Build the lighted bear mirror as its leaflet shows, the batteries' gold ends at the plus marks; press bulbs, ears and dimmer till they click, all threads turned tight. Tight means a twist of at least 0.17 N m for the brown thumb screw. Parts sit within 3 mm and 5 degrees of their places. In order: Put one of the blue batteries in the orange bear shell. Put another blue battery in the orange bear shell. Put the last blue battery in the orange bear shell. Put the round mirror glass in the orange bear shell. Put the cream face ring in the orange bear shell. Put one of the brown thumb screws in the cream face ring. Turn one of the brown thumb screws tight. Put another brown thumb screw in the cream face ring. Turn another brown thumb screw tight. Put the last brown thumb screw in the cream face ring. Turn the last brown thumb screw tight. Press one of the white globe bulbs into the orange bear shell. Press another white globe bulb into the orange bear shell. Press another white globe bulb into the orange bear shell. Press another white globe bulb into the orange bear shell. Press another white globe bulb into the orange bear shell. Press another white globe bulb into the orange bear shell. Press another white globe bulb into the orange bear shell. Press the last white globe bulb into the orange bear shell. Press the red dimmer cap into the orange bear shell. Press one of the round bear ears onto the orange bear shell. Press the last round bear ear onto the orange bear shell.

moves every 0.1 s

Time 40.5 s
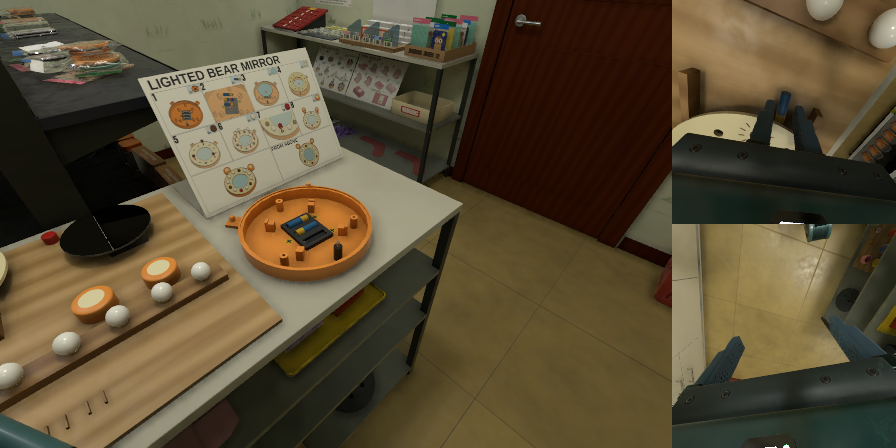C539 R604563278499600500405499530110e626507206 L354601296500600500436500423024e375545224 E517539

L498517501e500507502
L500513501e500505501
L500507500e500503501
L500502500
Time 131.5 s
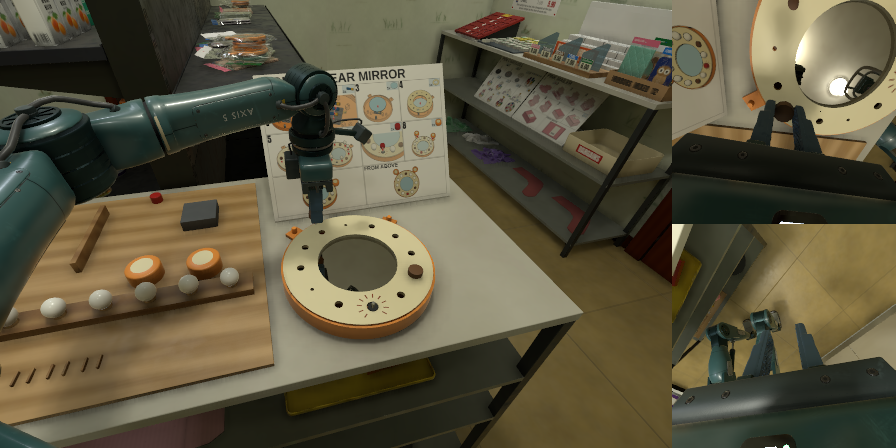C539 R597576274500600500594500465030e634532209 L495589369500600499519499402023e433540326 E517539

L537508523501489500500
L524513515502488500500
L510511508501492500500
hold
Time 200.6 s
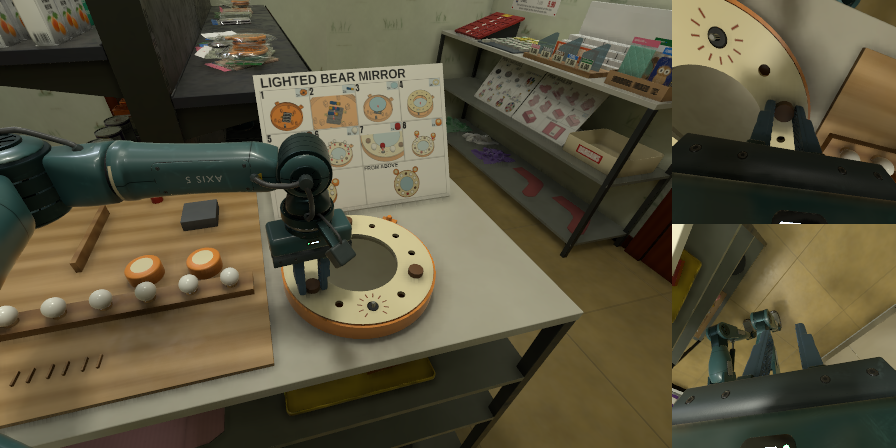C539 R597576274500600500594500465030e634532209 L491601336500600500402500478024e418545322 E517539

L500501500500556499500
L500501500500557499500
L501501500500557499500e499496500
L500501500500557499500
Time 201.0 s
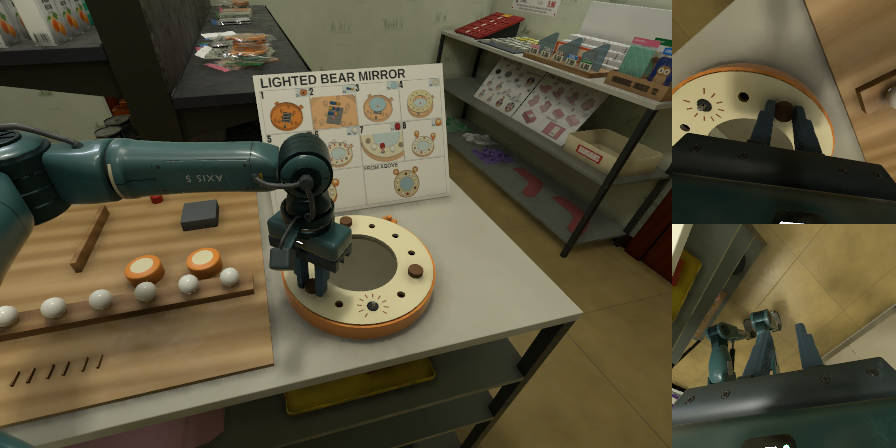C539 R597576274500600500594500465030e634532209 L492601336500600500418500558024e418544322 E517539

L500502500500557499500
L500502500500557499500
L500502500500557499500
L500502500499557499500
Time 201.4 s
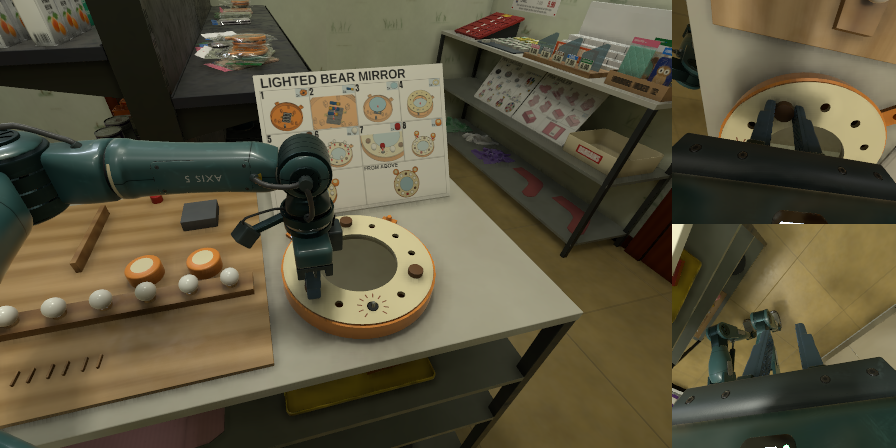C539 R597576274500600500594500465030e634532209 L491601336500600500489500599024e418544322 E517539

L500502500499556499500
L500502500500557500500
L500503500500556500500e499498500
L500503500500556500500
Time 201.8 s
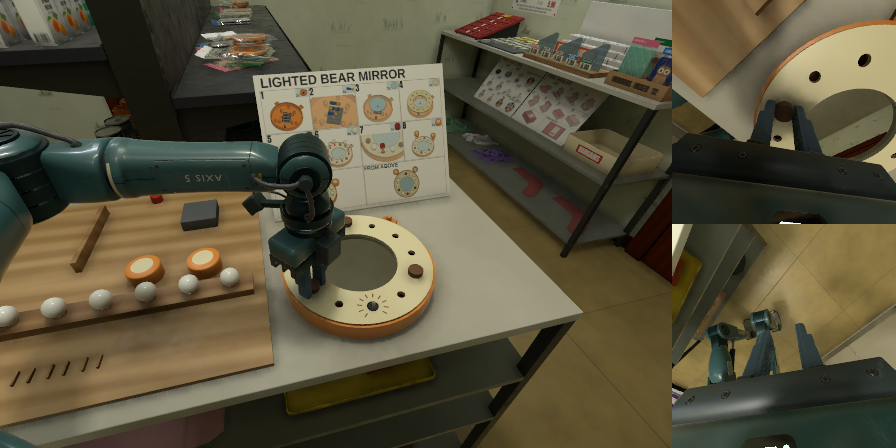C539 R597576274500600500594500465030e634532209 L492601336500600500567500574024e418543322 E517539

L500503500500557499500
L500503500500557499500
L500503500500556500500
L500503500500557500500e500499500
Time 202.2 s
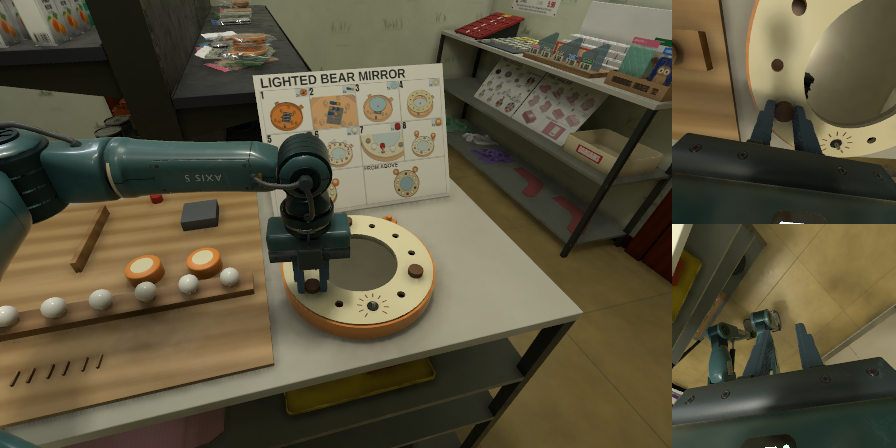C539 R597576274500600500594500465030e634532209 L492601336500600500600500499024e418543322 E517539

L500504500500557499500
L500504500500557499500
L500504500500556500500
L500504500500545500500
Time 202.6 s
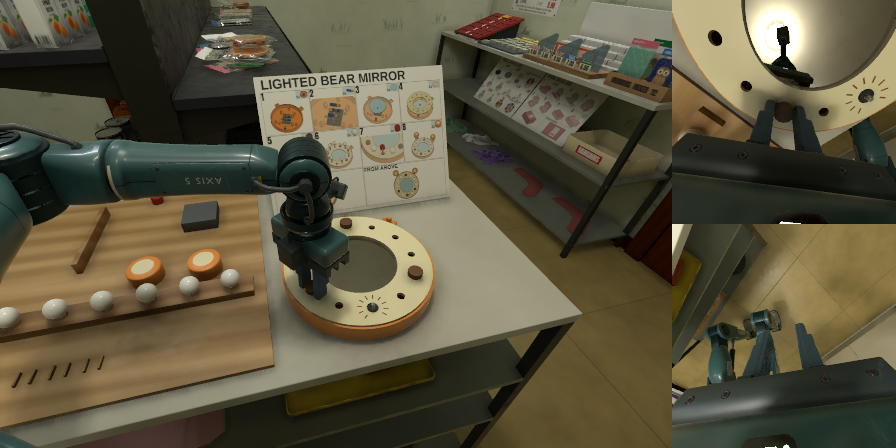C539 R597577274500600500594500465030e634532209 L492602336500600500568500427024e418544322 E517539

L500504499500523500500
L500503499499506500504
hold
hold
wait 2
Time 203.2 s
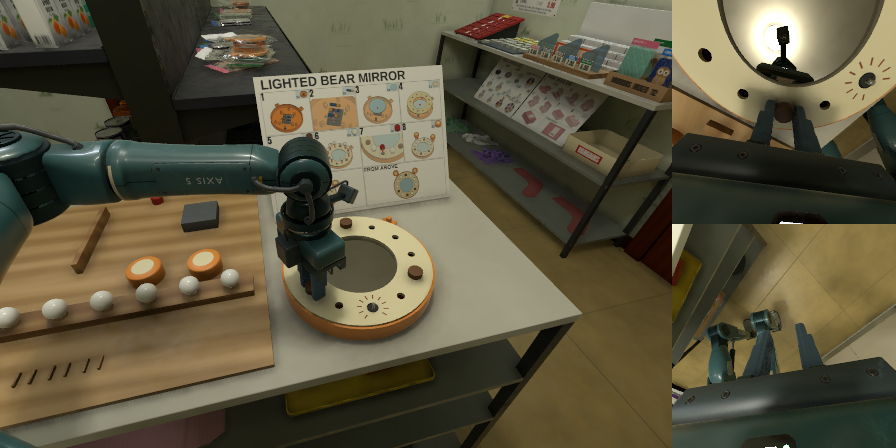C539 R597577274500600500594500465030e634532209 L492602336500600500560500420024e418544322 E517539

L500503499500517500500
Re500500499 L500503499500531500500e500497500
L500503500500524500500
hold
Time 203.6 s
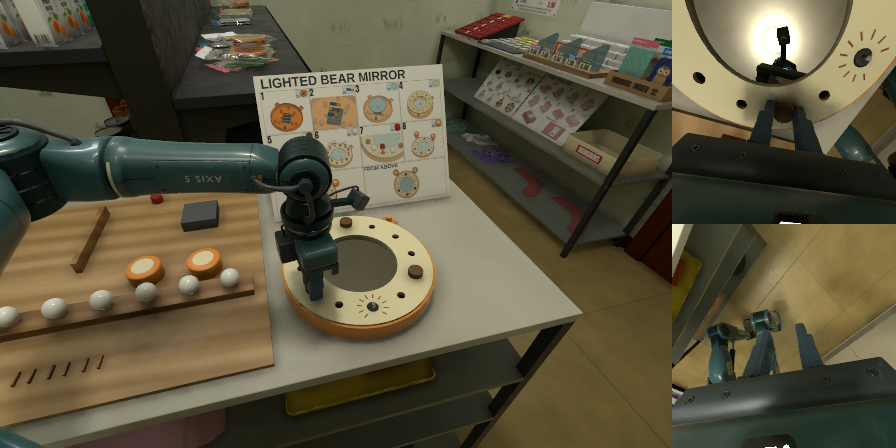C539 R597576274500600500594500465030e634531209 L492602336500600500535500406024e418542322 E517539

hold
hold
L500502500500501500512
hold
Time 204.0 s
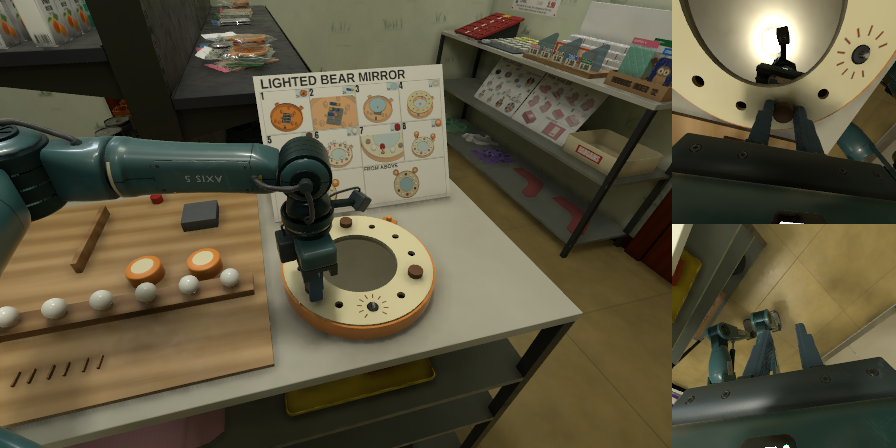C539 R597576274500600500594500465030e634531209 L492602336500600500533500405031e418542322 E517539

L500502500500500500500
hold
L499498501
L499490501500499500500
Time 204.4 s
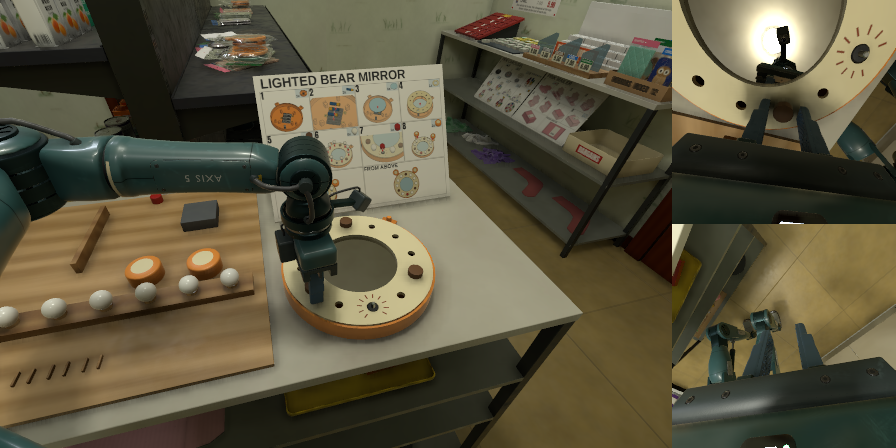C539 R597576274500600500594500465030e634531209 L491601336500600500533500406036e418542322 E517539

L492482501500492500500
L479480501500481500500
L469483502500469500508
L467489502499459501500
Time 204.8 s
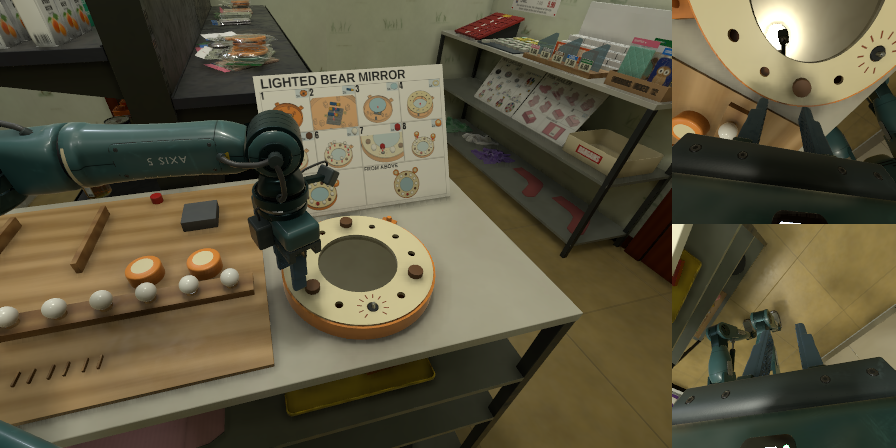C539 R597576274500600500594500465030e634531209 L482594336500600500563500422044e411540318 E517539

L468493502499454501500
L468494502500453500500
L467495502500453500500
L466496502499453501500e476496480
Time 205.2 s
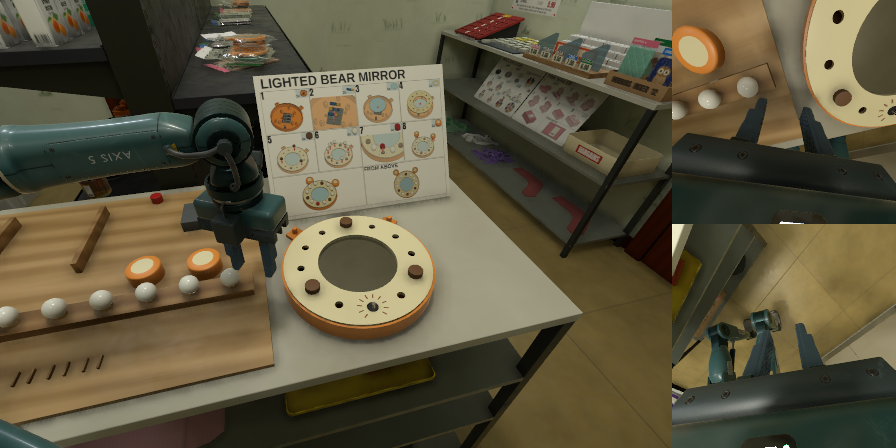C539 R597576274500600500594500465030e634531209 L468591337500600500598500481044e399539311 E517539

L468501501499458501500
L473508501500469500500
L481510501500481500500
L491505500500492500500
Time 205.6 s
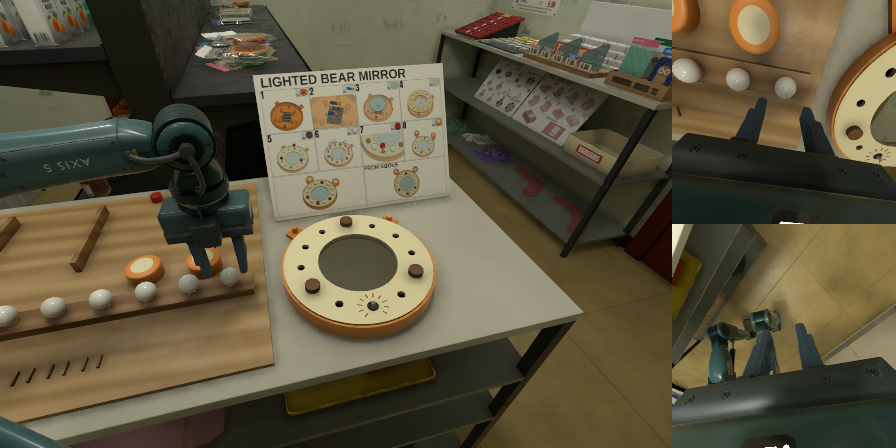C539 R597576274500600500594500465030e634531209 L458594338501600499598500521044e391539303 E517539

L498501500
hold
hold
L499494506500500501500
L498489512
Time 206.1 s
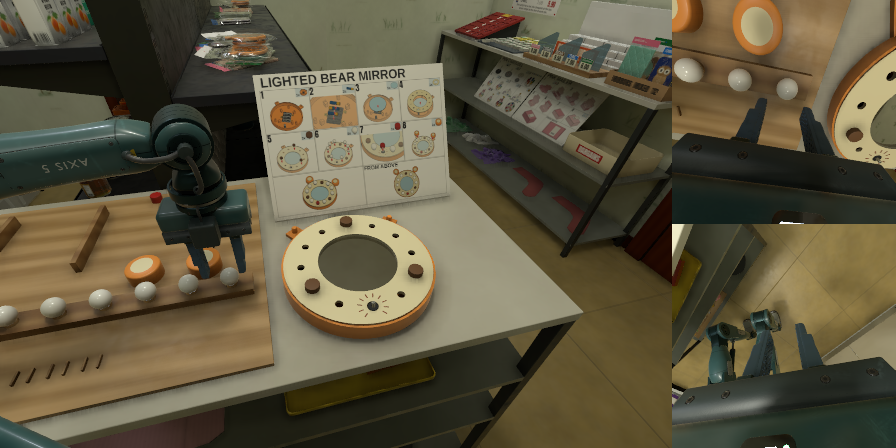C539 R597576274500600500594500465030e634531209 L457593338500600500598500522044e391539303 E517539

L499497511
L499507507
L499508504
hold
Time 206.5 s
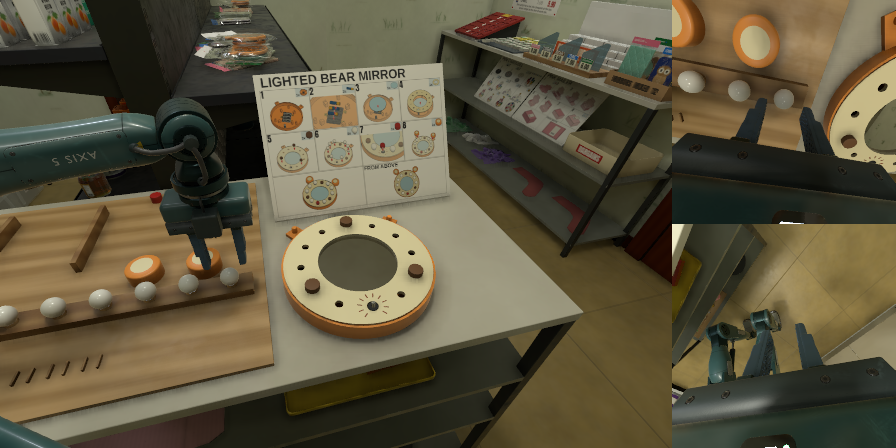C539 R597576274500600500594500465030e634531209 L457593342500600499598500522044e392539304 E517539

hold
hold
L500511499501501500500
L500521499
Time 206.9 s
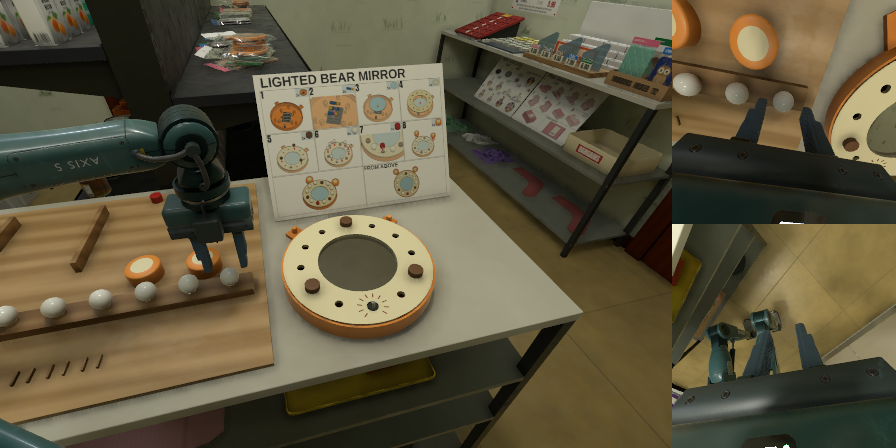C539 R597576274500600500594500465030e634531209 L457596342500600500598500521044e392540304 E517539

L500524500
L500519500
L500511500500500499500
L500504500
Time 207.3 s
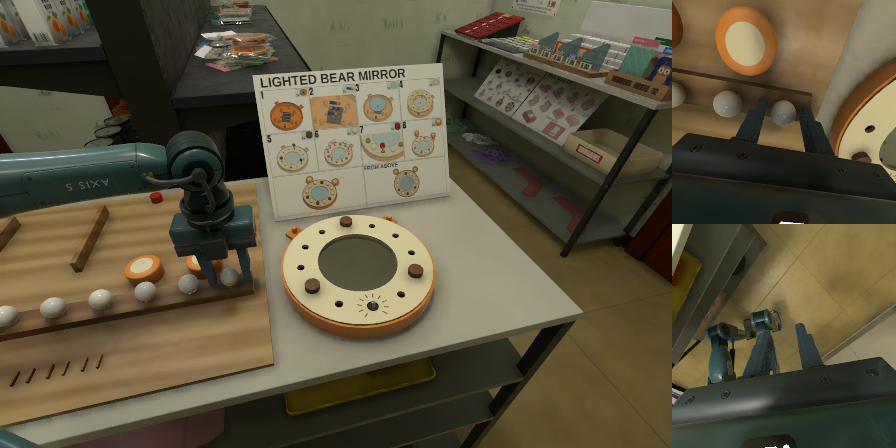C539 R597576274500600500594500465030e634531209 L457603342500600500598499521044e392542304 E517539

hold
L500500500500500500460
L500500500500500500460
L500500500500500500460
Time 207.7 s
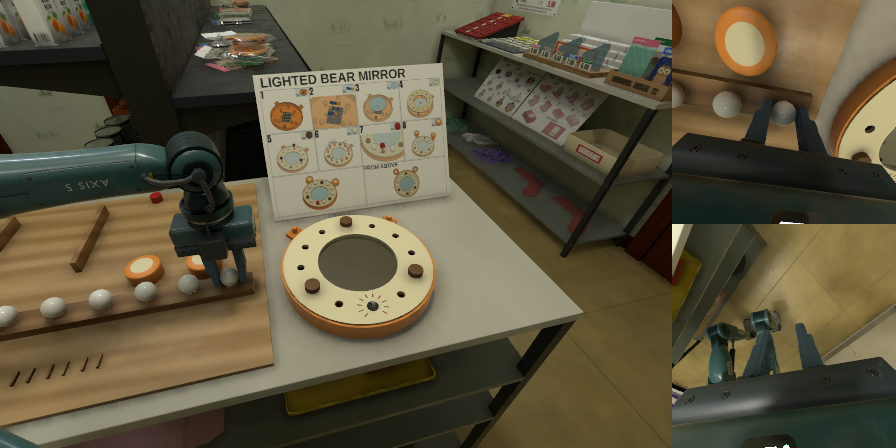C539 R597576274500600500594500465030e634531209 L457603342501600500598499521029e392542304 E517539

hold
hold
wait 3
L500485500
L503471501501500500500
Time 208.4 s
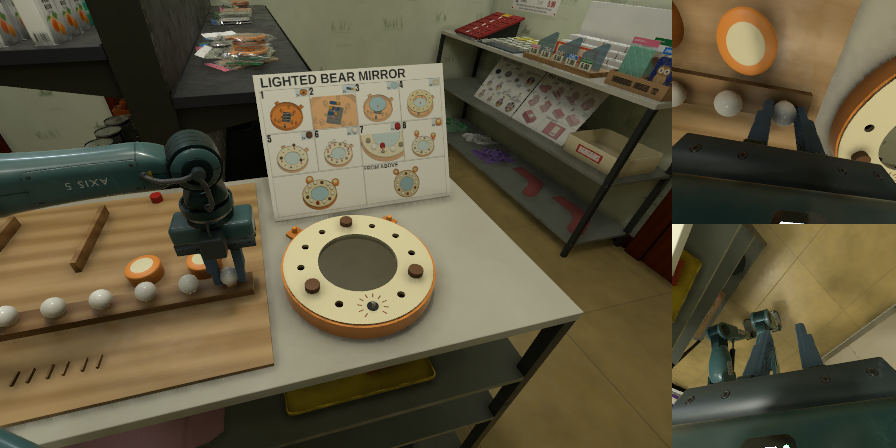C539 R597576274500600500594500465030e634531209 L457601342501600500598499521028e392542304 E517539

L519473503
L536483507e528491525
L550491510e541491533
L556495511
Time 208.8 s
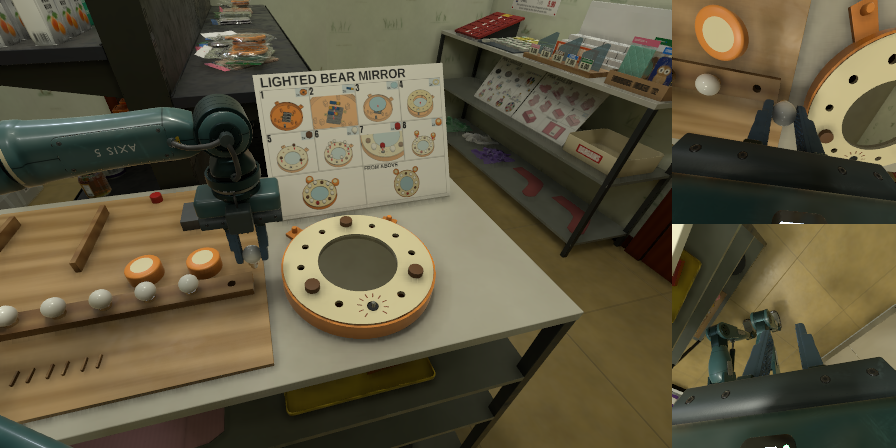C539 R597576274500600500594500465030e634531209 L470592345500600501598500521028e402538313 E517539

L559496511
L560496511
L560497511
L560497512501500500500
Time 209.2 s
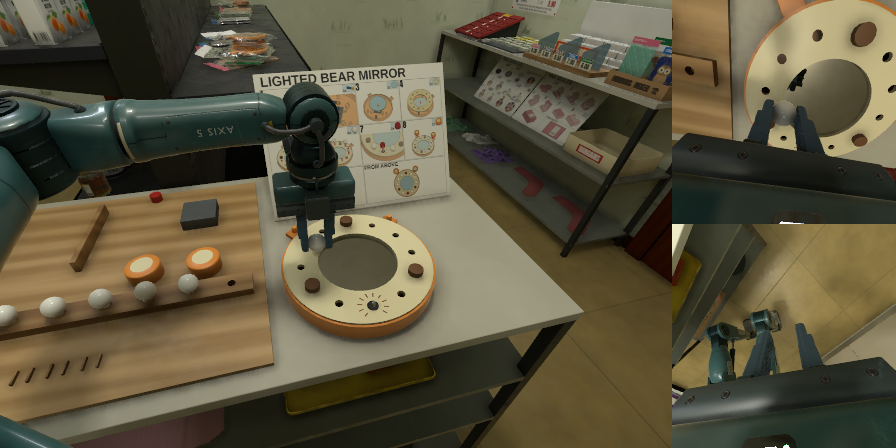C539 R597576274500600500594500465030e634531209 L496590349500600500598499521028e425537324 E517539

L559497512
L560496512
L559497512
L555500512
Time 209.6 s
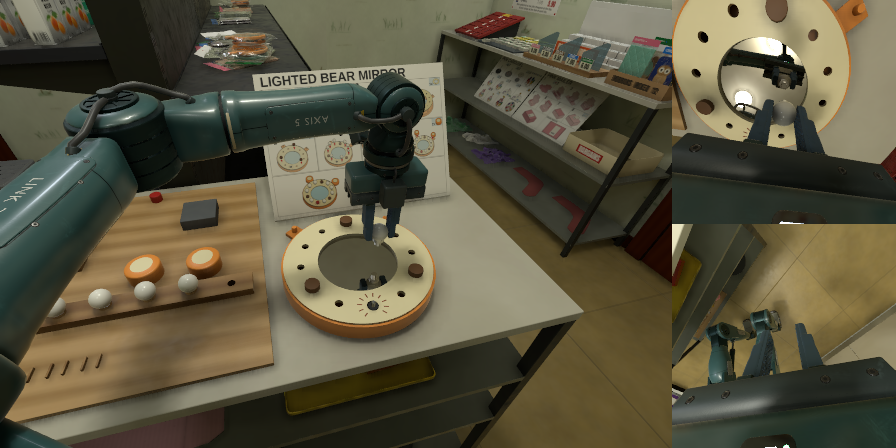C539 R597576274500600500594500465030e634531209 L522589354500600500598500521028e451536328 E517539

L543507509
L529512506
L513509504
hold
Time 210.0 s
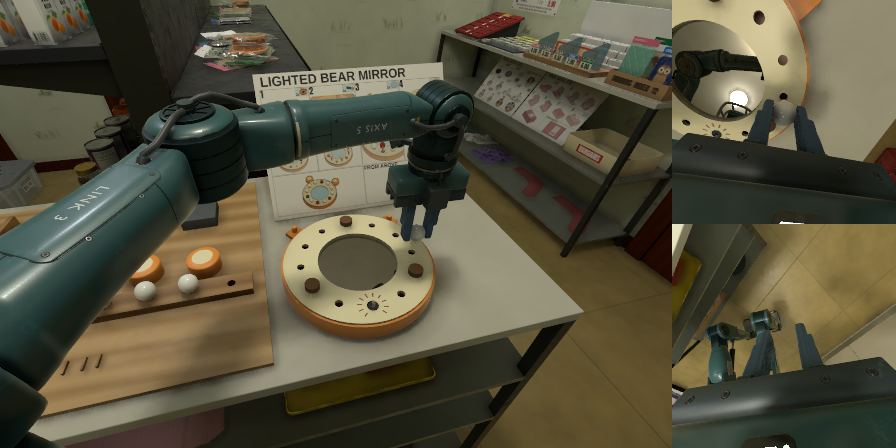C539 R597576274500600500594500465030e634531209 L535592356500600500598500521028e466538326 E517539

hold
hold
L499505500
L499510500
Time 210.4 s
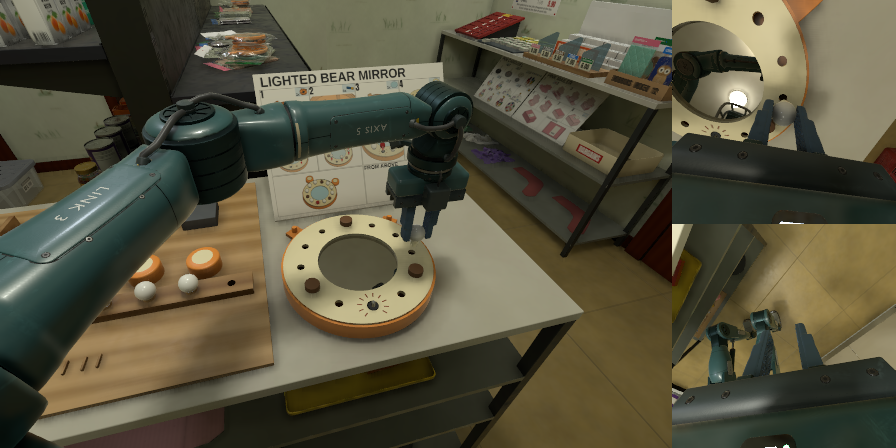C539 R597576274500600500594500465030e634531209 L535593356501600500598499521028e466539326 E517539

L499510500
L499507500
L500505500
L500505500
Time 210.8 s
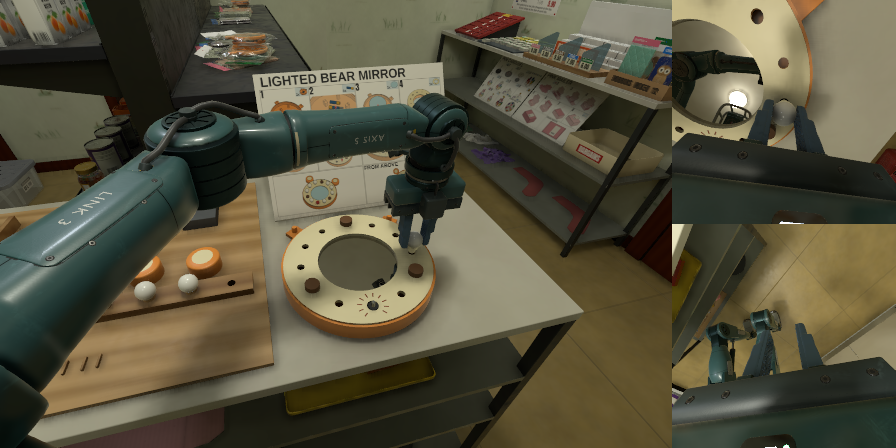C539 R597576274500600500594500465030e634531209 L535596356501600500598499521028e466540326 E517539

L500505500
L500504500
L500502500
L500501500
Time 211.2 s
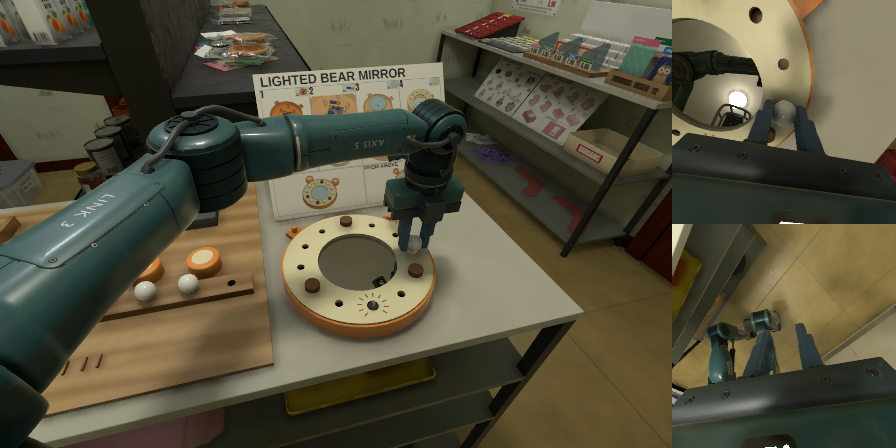C539 R597576274500600500594500465030e634531209 L535598356500600500598499521028e466541326 E517539

hold
hold
L500504500
L500508500
L500511500
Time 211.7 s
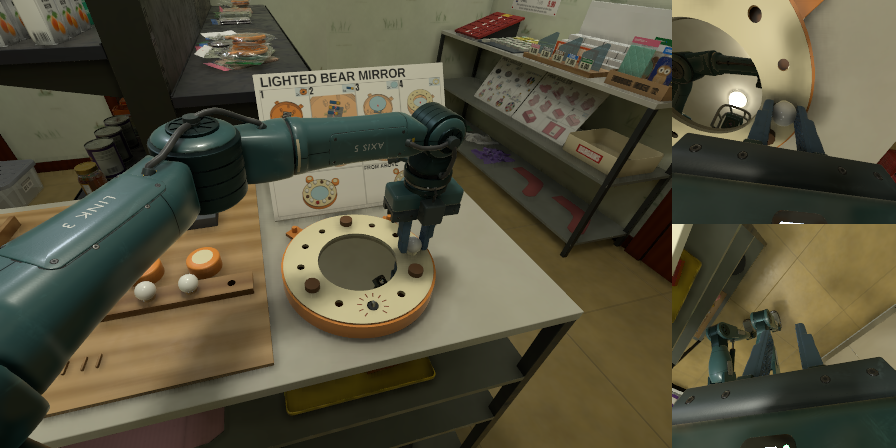C539 R597576274500600500594500465030e634531209 L535599357501600500598499521028e466542326 E517539

L500515500
L500516500
L500514500
L499506500
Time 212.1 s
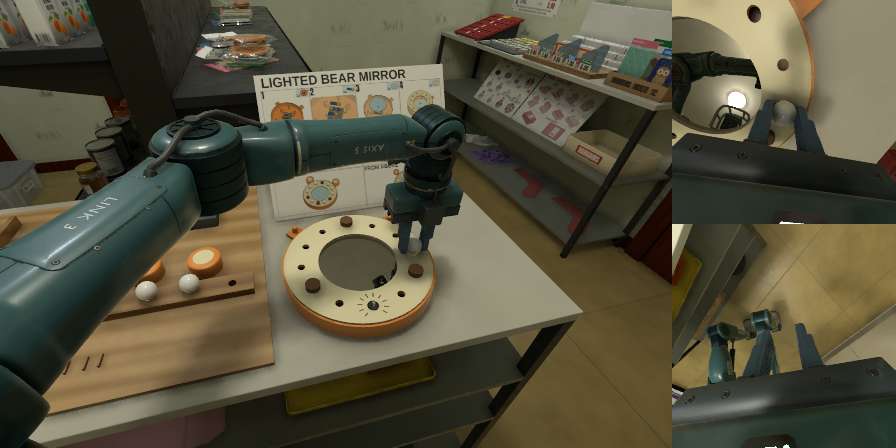C539 R597576274500600500594500465030e634531210 L535600357501600501598499521028e466542326 E517539

L499498500
L500496500
hold
hold
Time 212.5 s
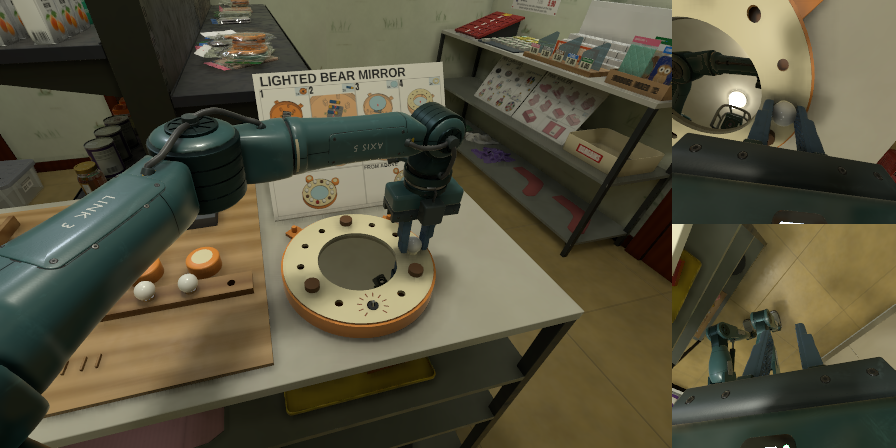C539 R597576274500600500594500465030e634531209 L535599356501600501598499521028e466542326 E517539

hold
hold
L500500500
L500503500500500500514
hold
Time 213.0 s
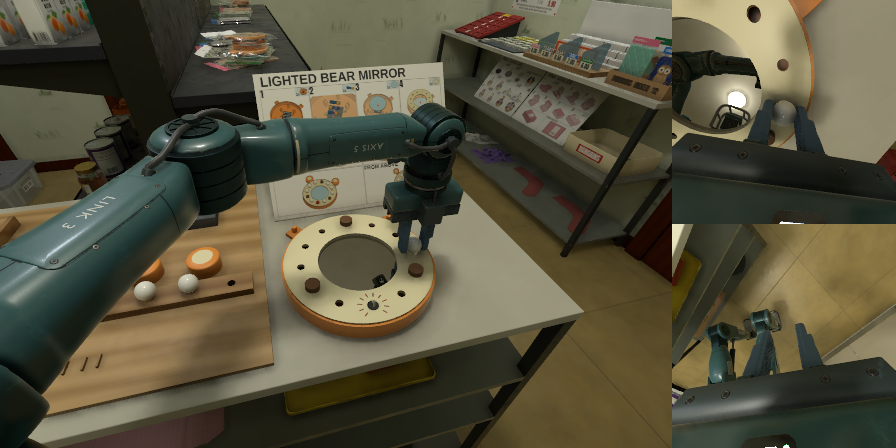C539 R597576274500600500594500465030e634531209 L535599357501600501598499521028e466542326 E517539

hold
hold
L499499500
L500488500
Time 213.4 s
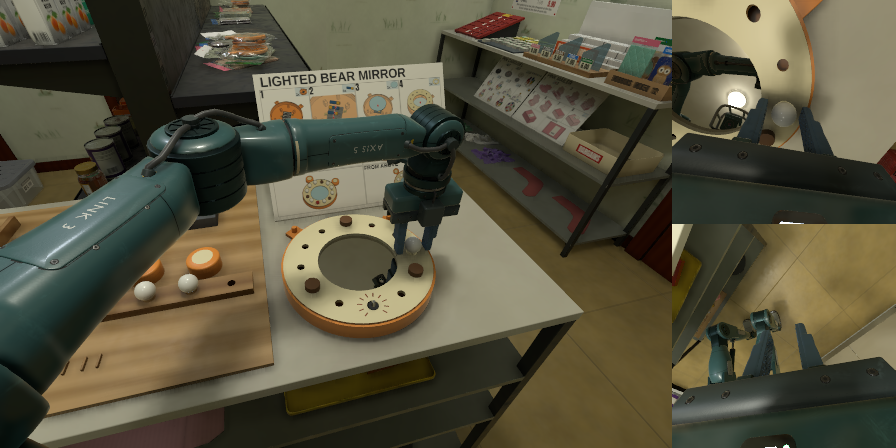C539 R597576274500600500594500465030e634531209 L535600357501600501598499521042e466542326 E517539

L497476500
L481477495
L462486491500500501503
L448493488e445492505
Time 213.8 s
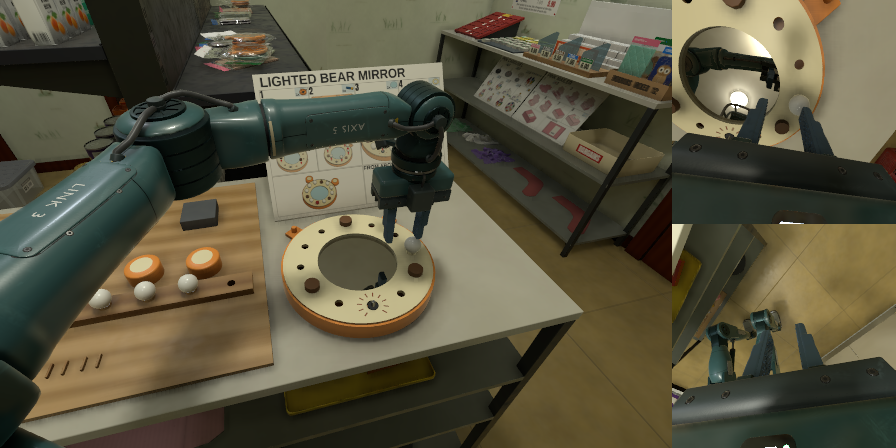C539 R597576274500600500594500465030e634531209 L527591355501600501598499521045e456538327 E517539

L442497486499500500500
L439499485
L439499485
L439499485
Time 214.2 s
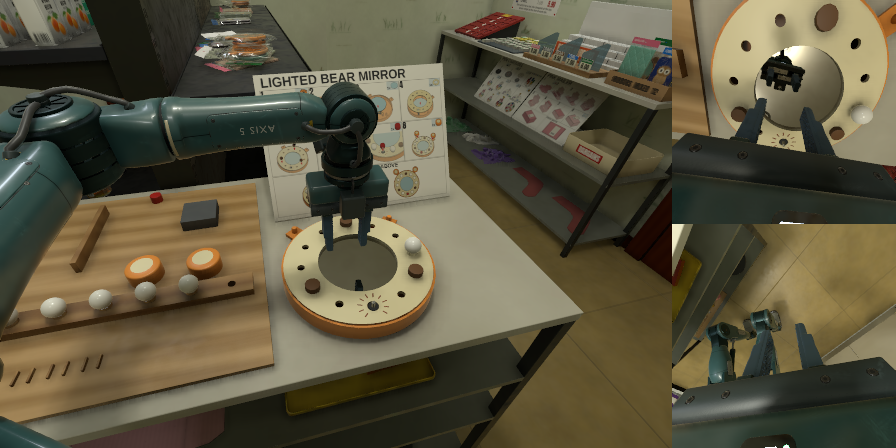C539 R597576274500600500594500465030e634531209 L502590349501600501598499521045e429537326 E517539

L438499485
L438499485
L439499485
L438499485498500501500
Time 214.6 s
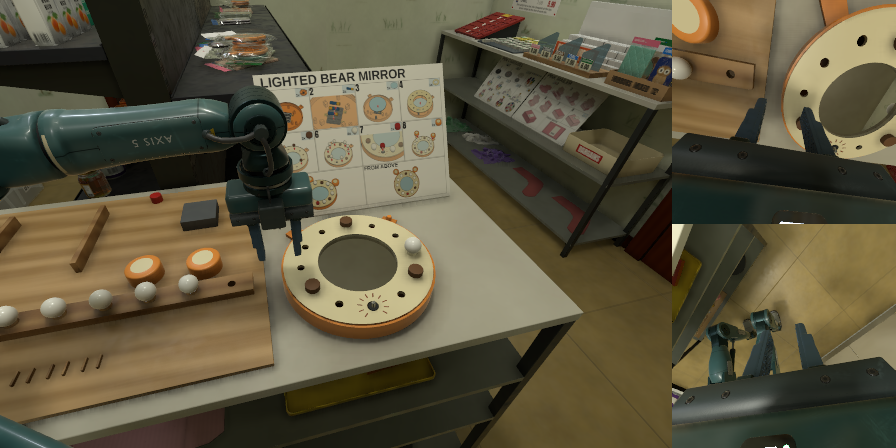C539 R597576274500600500594500465030e634531209 L475590343501600502598499521045e405538315 E517539

L439499485
L441500486499500500500
L443502487
L457508490
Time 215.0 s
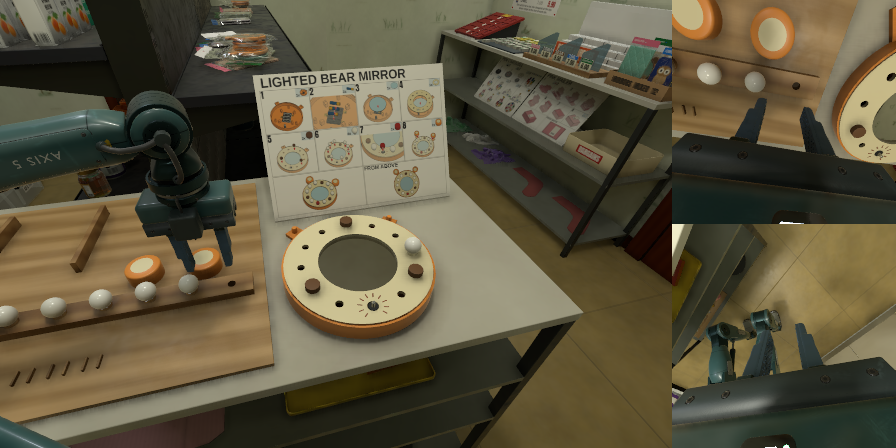C539 R597576274500600500594500465030e634531209 L450590337501600501598499521045e386539297 E517539

L471513493
L486511496
hold
hold
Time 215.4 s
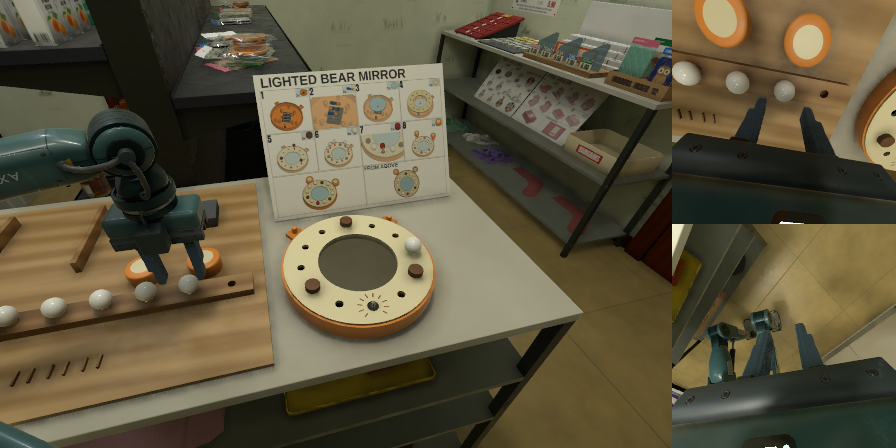C539 R597576274500600500594500465030e634531209 L442594335501600500598499521045e381540290 E517539

hold
L498505506
L496510511
L496516508
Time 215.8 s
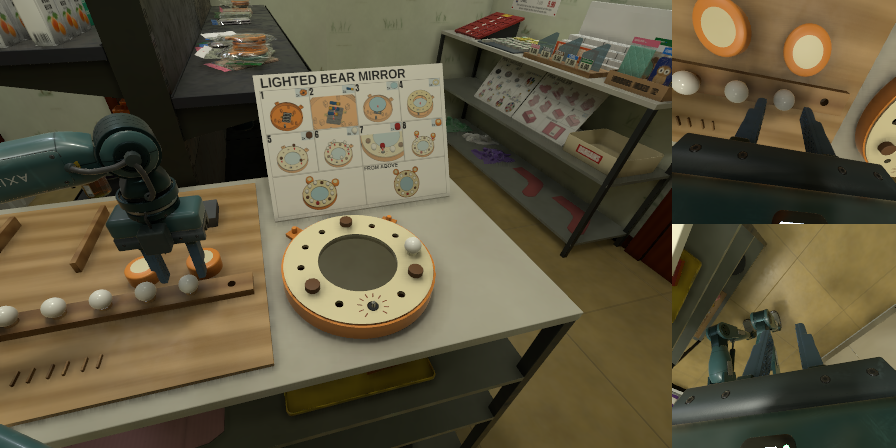C539 R597576274500600500594500465030e634531209 L441597338501600500598499521045e382541291 E517539

L499518503
L500516501
L500513500500499500500
L500508500
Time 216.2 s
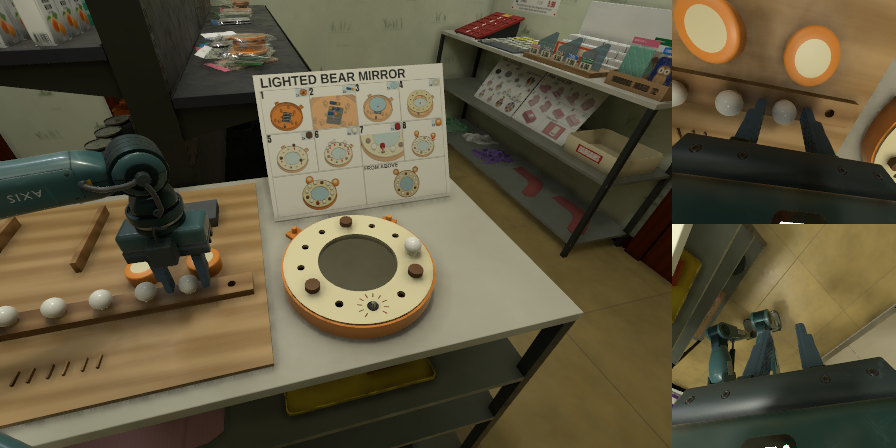C539 R597576274500600500594500465030e634531209 L441603338500600500598500522045e382542291 E517539

hold
hold
L500499500500500500460
L499499500500500500460
L500500500500500500460
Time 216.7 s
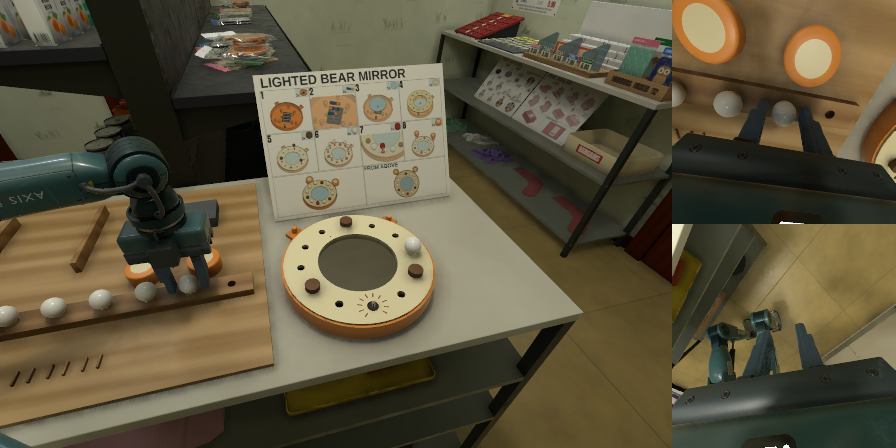C539 R597576274500600500594500465030e634531209 L441603338500600500598500522036e382542291 E517539

L500500500500500500464
hold
hold
hold
hold
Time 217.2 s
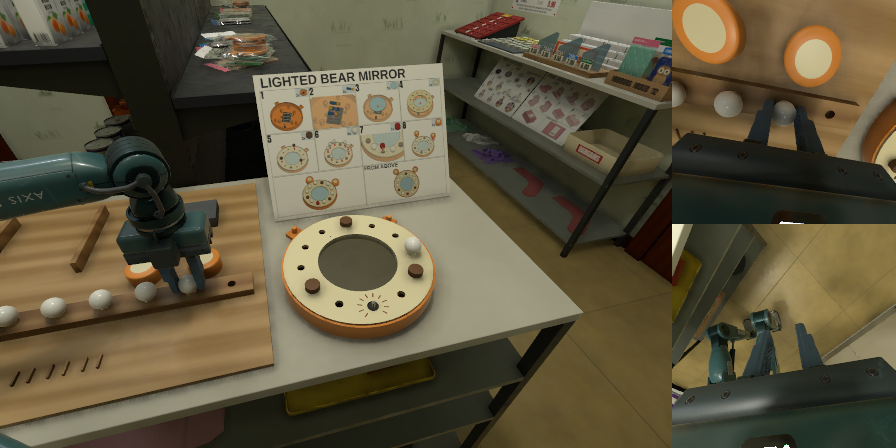C539 R597576274500600500594500465030e634531209 L441603338500600500598500522028e382542291 E517539

L500485500
L503471502
Re500500500 L518473507e511491516
L535483512
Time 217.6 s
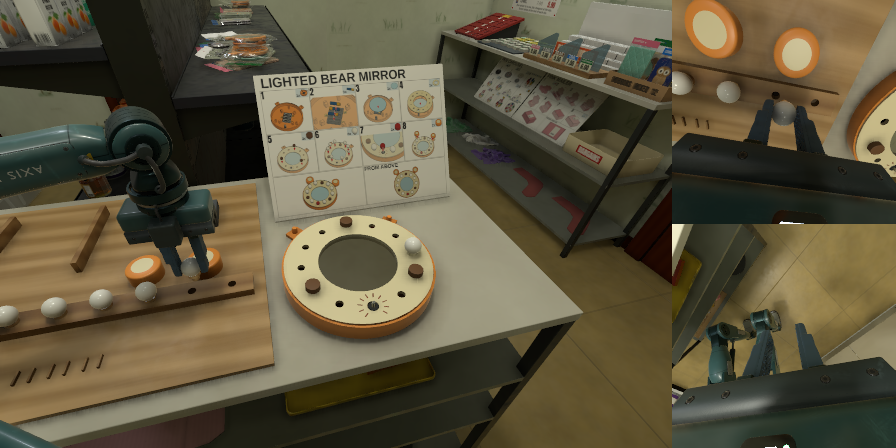C539 R597576274500600500594500465030e634531209 L446594340501600500598499522028e384540294 E517539

L548491517500500501500
L555495519
L557497520
L559497520e550494537
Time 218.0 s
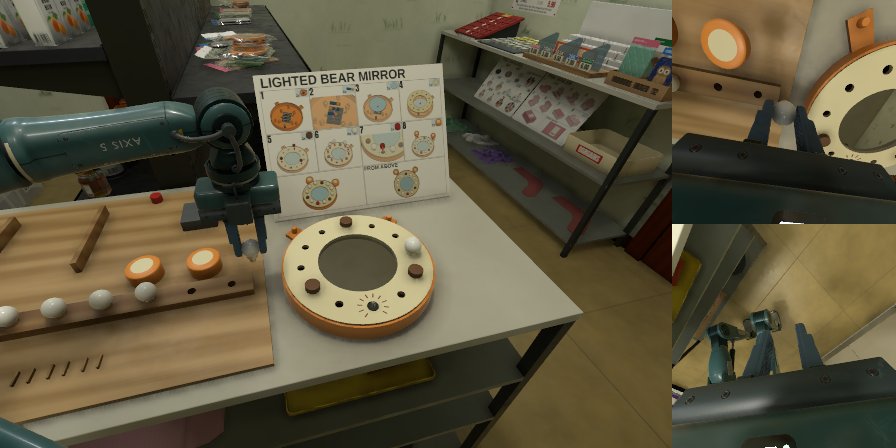C539 R597576274500600500594500465030e634531209 L469591348500600499598500522028e400539312 E517539

L558497520
L557497520
L558497520
L558497520
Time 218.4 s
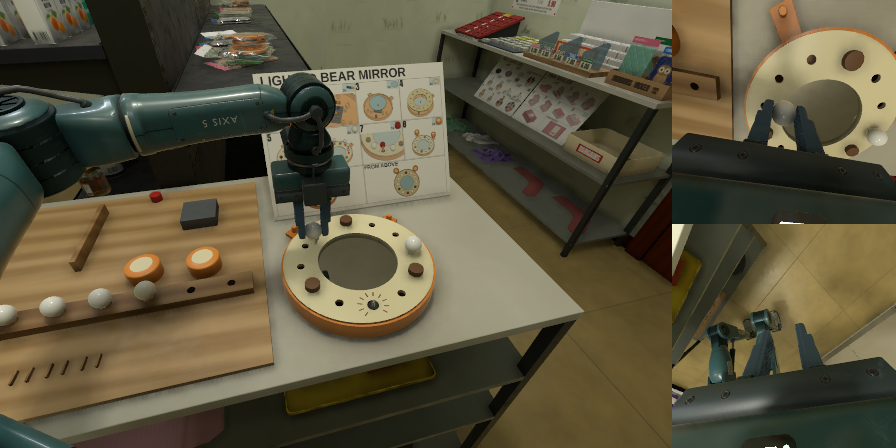C539 R597575274500600500594500465030e634531209 L495589356500600499598500522028e423536324 E517539

L559497521
L557498521501500500500
L556499520
L553501519
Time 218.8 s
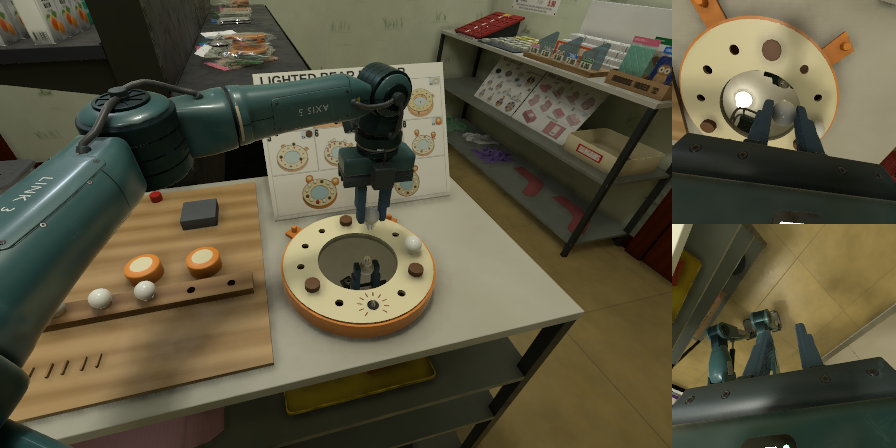C539 R597575274500600500594500465030e634531209 L516588364500600499597501522028e451536328 E517539

L541507515
L526512510
L511510506
L503504503
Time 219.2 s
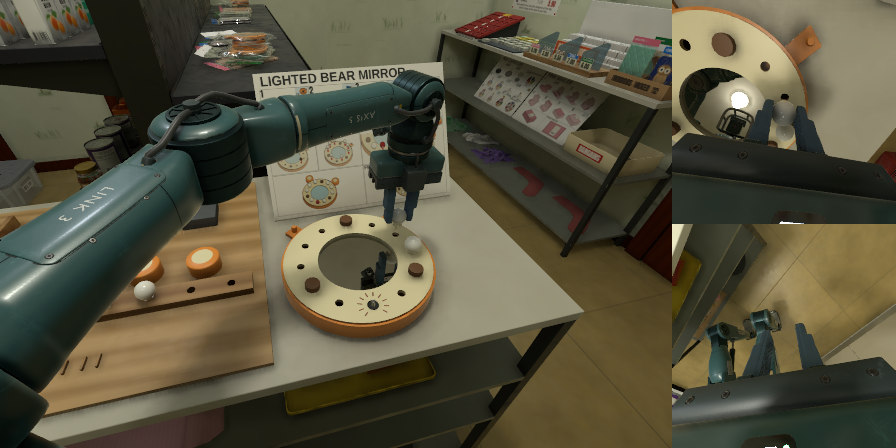C539 R597575274500600500594500465030e634531209 L529592368500600499597500522028e468538325 E517539

L500501501501500500500
hold
hold
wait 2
L499499501
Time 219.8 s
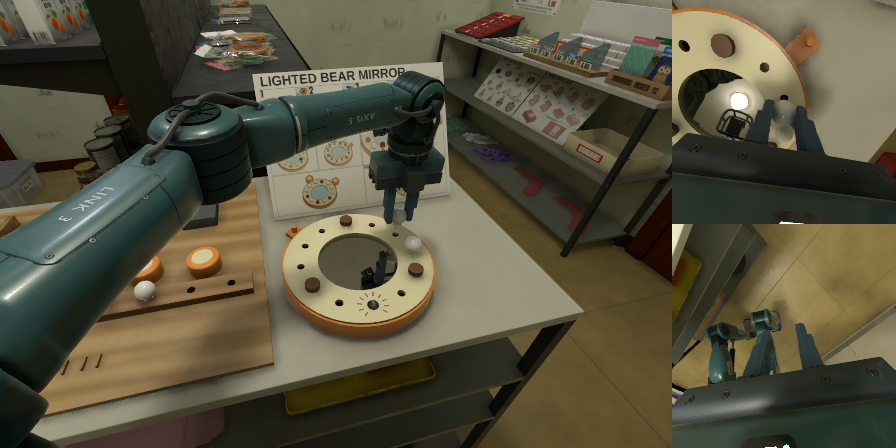C539 R597575274500600500594500465030e634531209 L529592368500600500598500522028e468538325 E517539

hold
L500500501
hold
hold
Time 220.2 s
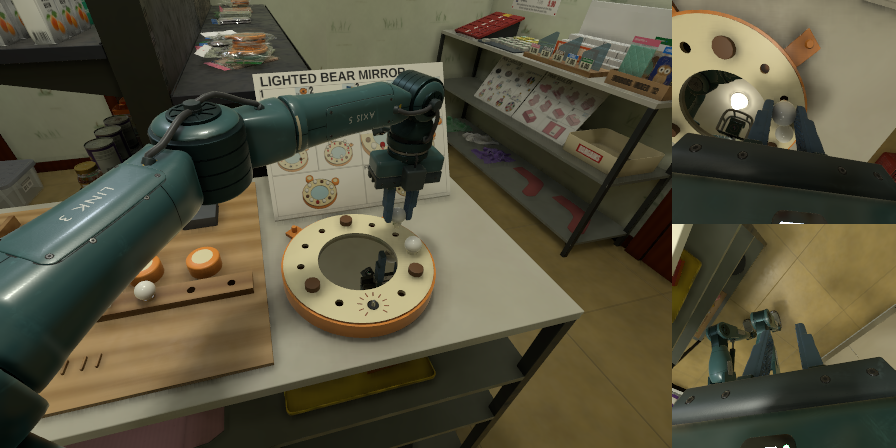C539 R597575274500600500594500465030e634531209 L529592369500600500597500522028e468538325 E517539

hold
L501504498
L502508497
L501509498
L500507500
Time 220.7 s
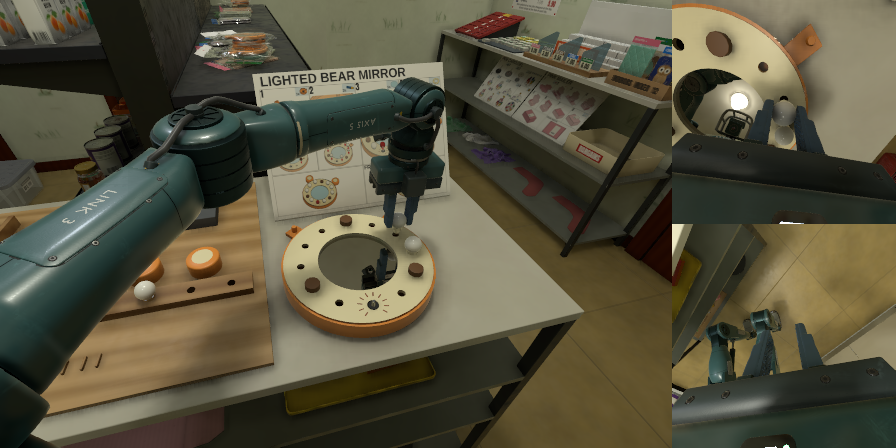C539 R597575274500600500594500465030e634531209 L529595368500600500598500522028e468539325 E517539

L500506500
L500505500
L500504500
L500504500
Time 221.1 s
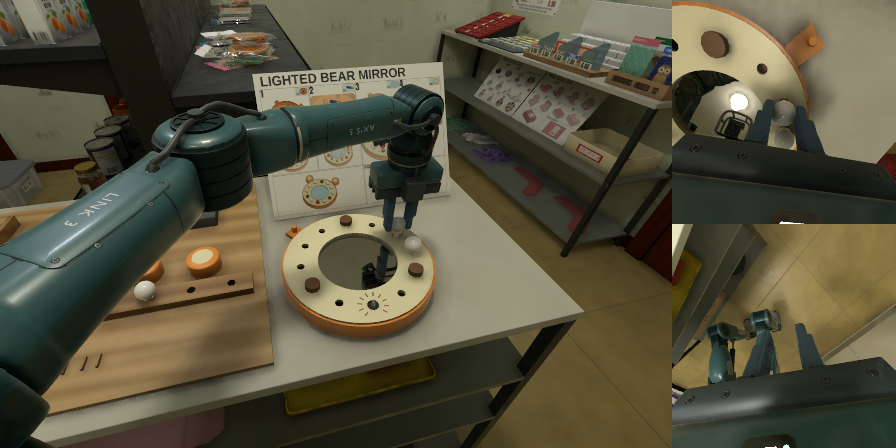C539 R597575274500600500594500465030e634531209 L529597368500600500597500522028e468541325 E517539

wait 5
L501500499
hold
hold
L501503499
